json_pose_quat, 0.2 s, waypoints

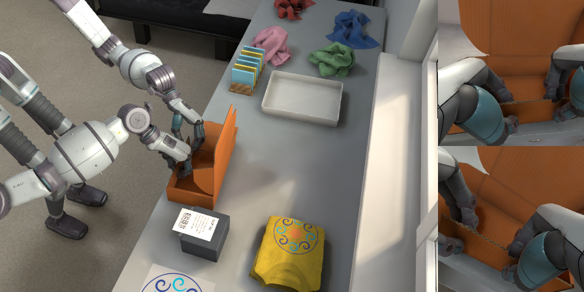R 680 -108 768, 0 -1 -100, 100 2 0, 0, tips 22 46 153, 30 63 153, 6 64 154. L 664 -12 769, 8 -62 -78, -99 -12 -1, 8, tips 23 -52 149, 30 -81 153, 5 -79 155. Base. Camera 1067 -850 1830, -21 63 -75, 95 32 0
{"right": {"position": [0.680, -0.108, 0.768], "rotation": [0.002, 0.701, 0.713, -0.002], "gripper": 0.000, "thumb": [0.022, 0.046, 0.153], "index": [0.030, 0.063, 0.153], "middle": [0.006, 0.064, 0.154]}, "left": {"position": [0.664, -0.012, 0.769], "rotation": [0.217, 0.705, -0.628, 0.248], "gripper": 0.008, "thumb": [0.023, -0.052, 0.149], "index": [0.030, -0.081, 0.153], "middle": [0.005, -0.079, 0.155]}, "base": [0.000, 0.000, 0.000]}

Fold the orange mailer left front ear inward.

{"right": {"position": [0.680, -0.108, 0.763], "rotation": [0.000, 0.702, 0.712, -0.003], "thumb": [0.023, 0.065, 0.145], "index": [0.029, 0.054, 0.149], "middle": [0.006, 0.056, 0.151]}, "left": {"position": [0.665, -0.012, 0.768], "rotation": [0.218, 0.705, -0.628, 0.247], "gripper": 0.034, "thumb": [0.022, -0.033, 0.152], "index": [0.030, -0.094, 0.154], "middle": [0.005, -0.091, 0.154]}}
